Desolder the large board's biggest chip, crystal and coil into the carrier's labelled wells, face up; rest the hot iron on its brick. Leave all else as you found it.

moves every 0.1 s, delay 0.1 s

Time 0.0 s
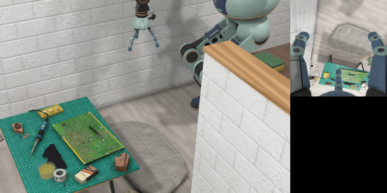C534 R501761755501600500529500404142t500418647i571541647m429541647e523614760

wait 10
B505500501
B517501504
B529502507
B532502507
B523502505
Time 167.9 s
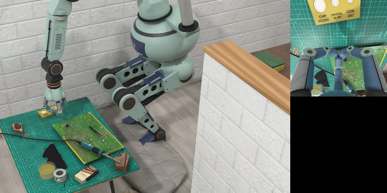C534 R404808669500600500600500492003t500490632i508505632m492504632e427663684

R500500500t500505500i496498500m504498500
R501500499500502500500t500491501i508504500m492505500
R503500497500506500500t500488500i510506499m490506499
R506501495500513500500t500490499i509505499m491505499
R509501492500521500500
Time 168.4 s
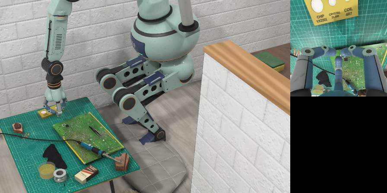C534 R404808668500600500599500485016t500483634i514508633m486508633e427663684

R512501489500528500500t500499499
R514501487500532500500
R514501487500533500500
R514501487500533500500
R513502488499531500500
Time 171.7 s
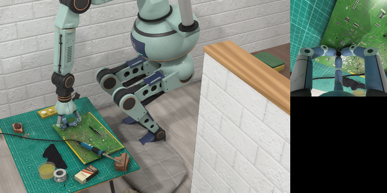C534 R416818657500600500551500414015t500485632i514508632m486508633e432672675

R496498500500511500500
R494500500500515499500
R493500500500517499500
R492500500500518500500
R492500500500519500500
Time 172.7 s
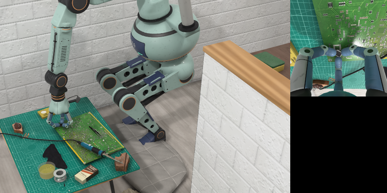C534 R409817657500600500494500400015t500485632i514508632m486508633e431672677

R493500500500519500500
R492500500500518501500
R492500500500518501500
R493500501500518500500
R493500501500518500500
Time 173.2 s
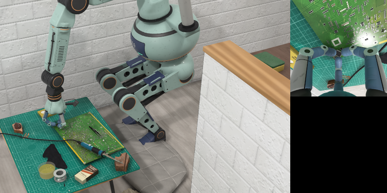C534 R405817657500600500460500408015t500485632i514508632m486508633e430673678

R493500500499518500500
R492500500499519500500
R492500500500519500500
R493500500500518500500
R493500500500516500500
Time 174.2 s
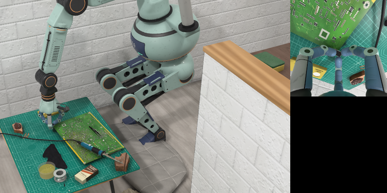C534 R398817658500600500417500444015t500485632i514508632m486508633e428676680

hold
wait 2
R501501500
R501502500
R501502500
R500502500t500502499i497499498m503498498
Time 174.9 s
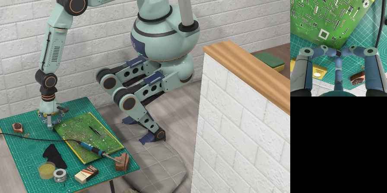C534 R398818658500600500417500445015t500485632i514508632m486508633e428676681

R500501500t500501499i499500499m501499499
Rt500499500i501501500m499501500
Rt500496500i503502500m497502500
Rt500494500i505503500m495503500
Rt500492500i506504500m493504500
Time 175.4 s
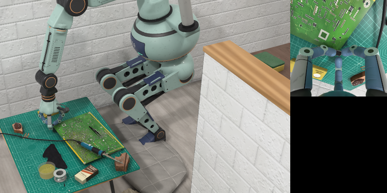C534 R398818658500600500417500444017t500484632i514508632m486508632e428677681

Rm495503500
hold
hold
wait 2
Ri501500500
hold
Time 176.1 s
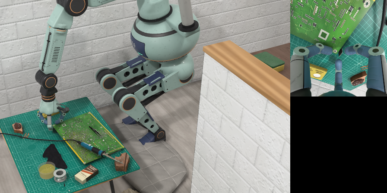C534 R398818658500600500417500444032t500476632i521512632m479512633e428677681

hold
R495500497
R491500494
R490500494
R491499494
R493499495
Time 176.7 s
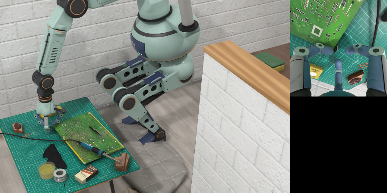C534 R395818655500600500417500444033t500476632i521512632m479512633e428679681

R495500497
R497500498
R498500499
R499500499
hold
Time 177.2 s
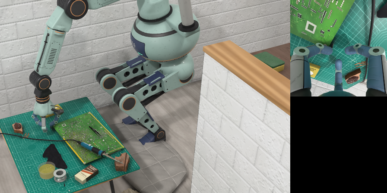C534 R393818654500600500417500444033t500476632i521512632m479512633e429680681

hold
hold
hold
hold
R498500499
R496501498
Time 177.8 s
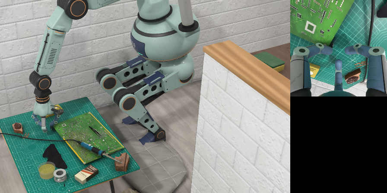C534 R393818654500600500417500444033t500476632i521512632m479512633e429680681

R496501498
R497501497
R498501498
R499501499
hold
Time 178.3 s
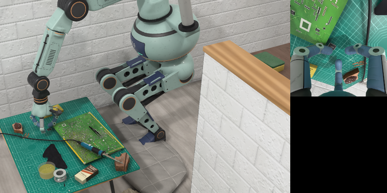C534 R391819653500600500417500444033t500476632i521512632m479512633e429682681

hold
R500496500500499500500t500498500i502501500m498501500
R500493501500497500500
R502494502500492500500
R503498504500488500500
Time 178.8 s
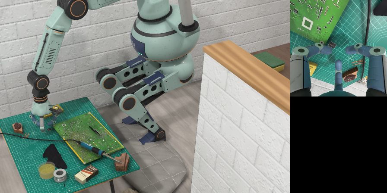C534 R391817653500600500419500442036t500474632i523513632m478513633e429681681

R503500505500485500500
R504500506501483500500
R504500505501482500500
R504500505500483500500
R503500505500485500500
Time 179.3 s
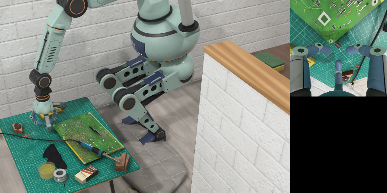C534 R393817656500600500440500420037t500474632i523513632m477513633e428678681

R502500504500488500500
R502500503500492500500
R501500502500495500500
R500500501500497500500
R500500500500498500500
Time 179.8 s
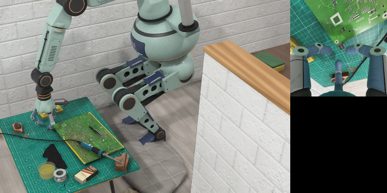C534 R394816658500600500455500411037t500474632i523513632m477513633e428677682

hold
hold
R501505500
R501509500
R500510500
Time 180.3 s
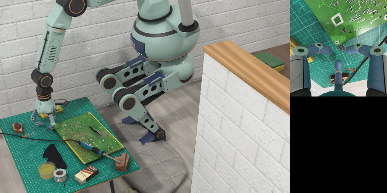C534 R394818658500600500456500410037t500474632i523513632m477513633e428678682

R500509500
R500508501
R500505500
R500504500
hold
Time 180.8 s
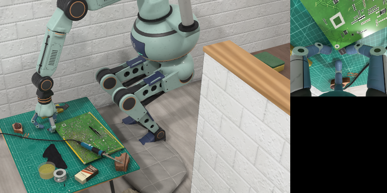C534 R394822658500600500456500410037t500474632i523513632m477513633e428682682

R500501500
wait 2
R500501500
Rt500506500i496498500m504498500
hold
Rm504498500
Rt500503500i496498500m504498500
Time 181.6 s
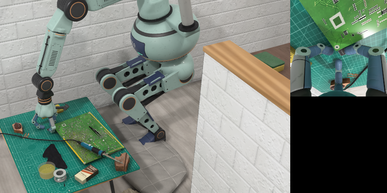C534 R394822658500600500456500410029t500479632i520512632m480511632e428683682

Ri496498500m504498500
Rt500502500m504498500
Rt500503500i496498500m504498500
Ri496498501m504498501
Rt500503501m504498501
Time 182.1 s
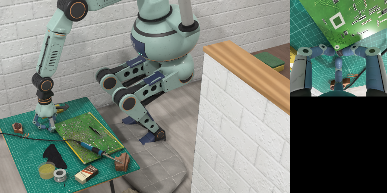C534 R394822658500600500456500410019t500482632i515509632m486508632e428683682

Rt500503500i496498500m504498500
Rt500501500i496497500m502499500
Rt500501499i497498498m503498498
Rt500503497i495497496m505497496
hold
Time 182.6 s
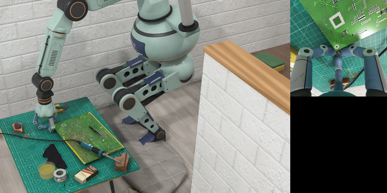C534 R394822658500600500456500410015t500483633i513508633m487507633e428683682

Rt500503498
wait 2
R501498500
R500496502
R497495506
R495495512
R493492518
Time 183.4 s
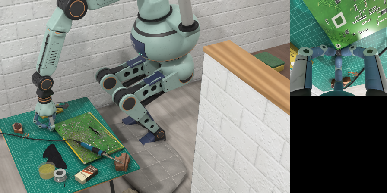C534 R394821659500600500456500410015t500483632i513508632m487507633e427681683

R491489524
R490487527
R490487527
R490490529
R489493530
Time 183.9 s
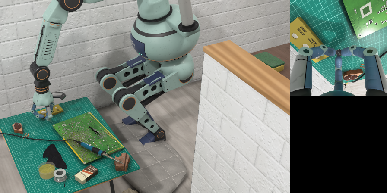C534 R389815671500600499456499410015t500483632i513508632m487507633e423674689

R490497526
R491499522501500500500
R494500515
R497500510
R498500506
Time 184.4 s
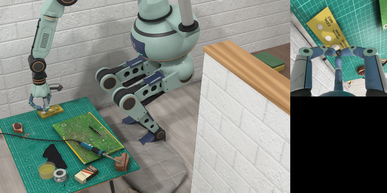C534 R384813684500600500456500410015t500483632i513508632m487507633e419672697

hold
hold
R500500500
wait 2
R500505500
R500510501
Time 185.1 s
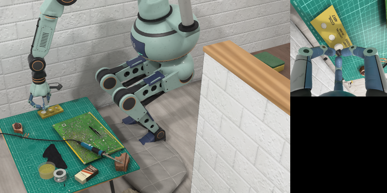C534 R384813686500600500456500410015t500483632i513508632m487507633e419672698

R500511501
R500509500
R500506499
R500505500
R500503500i496497497
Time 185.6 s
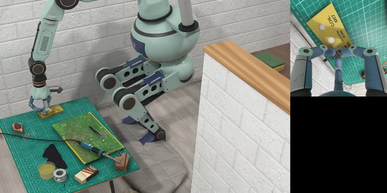C534 R383818686500600500456500410015t500483632i513508632m487507633e419677698

R500502500i497498498m504498498
Rt500501499i499499499m501499499
Rt500499500i501501500m499501500
Rt500497500i503502500m497502500
Rt500497500
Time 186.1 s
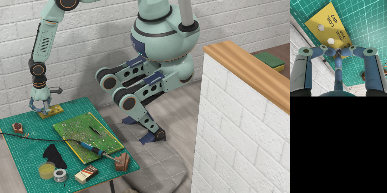C534 R383819686500600500456500410015t500483632i513508632m487507633e419678698

Rt500499500m497502500
hold
Ri501500500
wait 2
R501493499
R503485498
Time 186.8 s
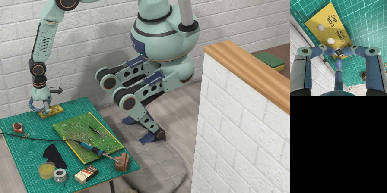C534 R383819686500600500456500410022t500481632i516509633m484509633e419678698

R506478495t500502499i497498498m503498498
R509476491500499500500t500503500i498499500m502499500
R516482486500496500500t500502500i497499499m502499499
R523491480500494500500t500503499i496498498m504498498
R531498472500491500500t500500499i499500500m501499500
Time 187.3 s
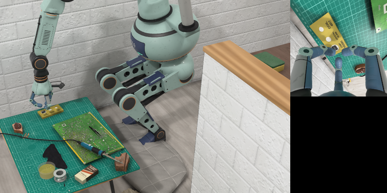C534 R388809682499600500458500409017t500484632i514508632m485508632e420666695

R536500467500490499500t500502499i497498499m503498499
R539500465500489499500t500499502i502501502m499501502
R542500463500488500500
R542500462500488500500t500499501
R542500462500488500500
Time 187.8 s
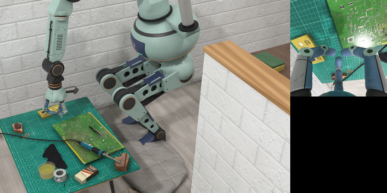C534 R407808665500600500476500403015t500484633i513508632m487508632e428662681

R543500462500488500500m499500500
R541500463500488500500
R538501467500490499500
R533501472500491499500
R525503479500493500500
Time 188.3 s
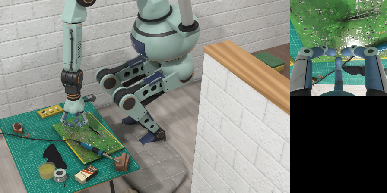C534 R430808645500600500498500400016t500484632i514508633m486508633e441662666

R517506485500496500500
R510507491
R505506496
R502505498499500500500
R501503499
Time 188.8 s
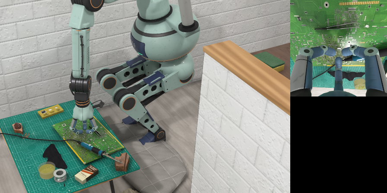C534 R438811637500600501505501400016t500484632i514508633m486508633e447665661

hold
hold
R500506500
R499512500500499500500
R499513500
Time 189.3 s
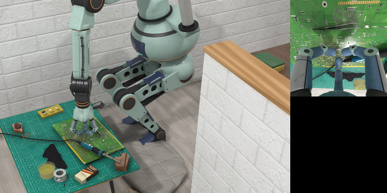C534 R438813637500600500505500400016t500484632i514508633m486508633e447666660

R499511500
R499508500
R499505500
R500503500
hold
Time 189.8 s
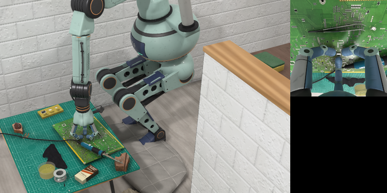C534 R438818637500600500506500400016t500484632i514508633m486508633e446672660

R500501500
Rt500505500i496497500m504498500
hold
Ri496498500m504498500
Rt500504500i495498500m504497500
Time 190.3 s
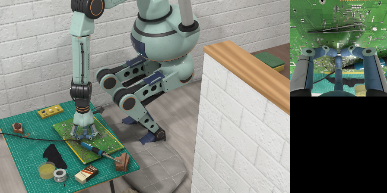C534 R438818637500600500506500400009t500488632i511506633m489506633e446672660

Rt500504500i496498500m504497500
Rt500504500i496498500m504497500
Rt500501499i498499498m503499498
Rt500502497i495497495m505498495
hold
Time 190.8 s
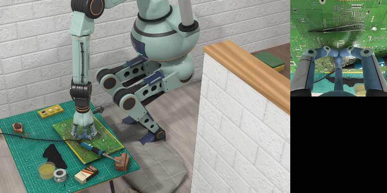C534 R438818637500600500506500400004t500490633i509505634m491505633e446672660

Rm504498496
Rm504498498
hold
hold
R500494500
